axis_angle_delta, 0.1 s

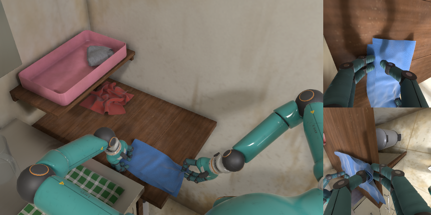R 443 -4 827, 46 45 -77, -61 -47 -64, 0, tips 0 -20 144, 12 -6 144, -12 -7 144. L 551 209 841, 23 -30 -93, 55 -74 38, 11, tips 0 15 145, 12 -13 146, -12 -13 146. Base. Camera -221 311 1848, 70 -22 -68, -28 -96 2

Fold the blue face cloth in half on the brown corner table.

right position: 0.0 0.0 0.0; thumb: 0.0 1.0 -0.4; index: 0.0 -0.6 -0.3; middle: 0.0 -0.5 -0.3
left position: 0.4 0.3 -0.1; gripper: 1.3; thumb: 0.0 0.0 0.0; index: 0.0 -0.1 0.0; middle: 0.0 -0.1 0.0
